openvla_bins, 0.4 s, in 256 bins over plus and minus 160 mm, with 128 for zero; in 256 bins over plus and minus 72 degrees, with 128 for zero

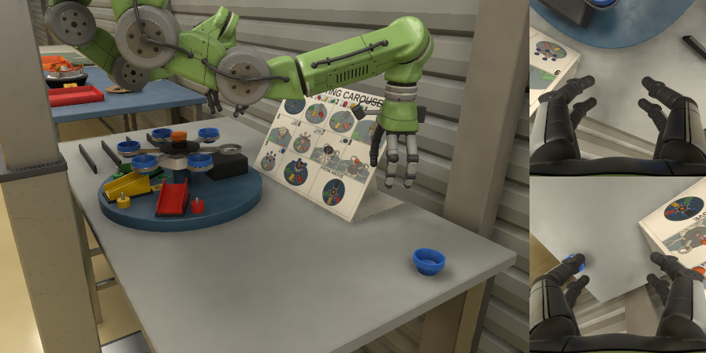R 258 -12 888, -1 92 39, -4 -39 92, 92, tips 19 -54 147, 18 54 147, -18 54 147, -18 -54 146. L -115 -205 1331, 1 92 39, -88 -18 44, 66, tips 19 41 147, 18 -41 147, -18 -41 146, -18 41 146. Base. Camera 489, 0 -92 -39

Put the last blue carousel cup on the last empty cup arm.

157 192 82 128 129 128 186 128 128 128 128 128 128 128 128 128 128 128 128 128 128 129 128 128 128 134 128 128 128 128 128 128 128 128 128 128 128 128 128 128 128
